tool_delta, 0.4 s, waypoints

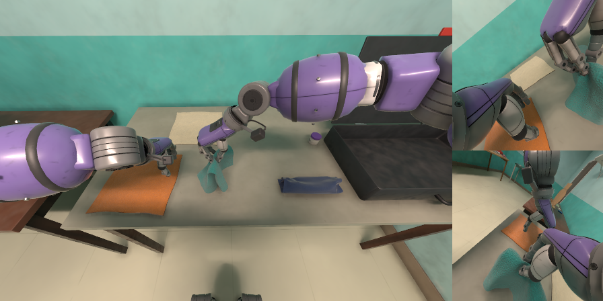R -39 366 289, -1 100 0, -100 -1 -1, 3, tips 18 33 125, 23 51 126, 7 51 127, -13 47 121. L -180 395 287, 0 100 1, 0 1 -100, 50, tips 15 -15 124, 21 -79 125, 4 -79 125, -13 -80 122. Base. Head 0 49. Camera 518, 0 75 66, 100 0 0

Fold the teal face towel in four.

R449522500500500500497t500531487i496480491m499489494r500499501 L500500500500500500501t500500500i500500500m500500500r500500500 B500500500
